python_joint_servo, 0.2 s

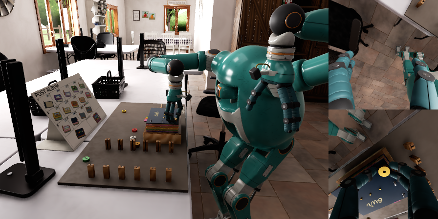R joints 104 44 -66 117 -91 95 -120, 396 -28 870, -1 1 -100, 82 57 0, 26, tips 0 -22 146, 12 21 147, -12 21 147. L joints 85 129 -42 120 -56 96 -66, 319 424 1053, 0 0 -100, 0 -100 0, 126, tips 0 75 145, 12 -74 147, -12 -74 147. Torso joints 393. Base. Camera 776 847 1275, -33 -88 -35, -94 35 1
right.servo_j([1.809, 0.770, -1.148, 2.039, -1.588, 1.662, -2.093])
right.gripper.move(0.026)
right.move_thumb(0.000, -0.022, 0.146)
right.move_index(0.012, 0.021, 0.147)
right.move_middle(-0.012, 0.021, 0.147)
left.servo_j([1.490, 2.258, -0.735, 2.094, -0.969, 1.678, -1.153])
left.gripper.move(0.126)
left.move_thumb(0.000, 0.075, 0.145)
left.move_index(0.012, -0.074, 0.147)
left.move_middle(-0.012, -0.074, 0.147)
torso.move(0.393)
base.move(0.000, 0.000, 0.000)

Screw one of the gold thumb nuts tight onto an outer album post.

right.servo_j([1.811, 0.770, -1.150, 2.039, -1.592, 1.665, -2.600])
right.move_middle(-0.012, 0.021, 0.146)
